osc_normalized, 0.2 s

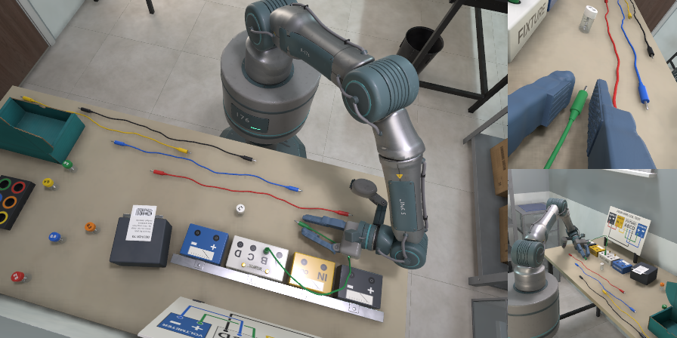R 438 318 29, 7 -92 -39, -98 -14 13, 20. Base. Camera 712 258 830, -39 -16 -91, -45 89 4

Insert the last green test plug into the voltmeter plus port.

[-0.001, -0.006, -0.030, 0.000, 0.000, 0.000, 0.56, 0.000, 0.000, 0.000]
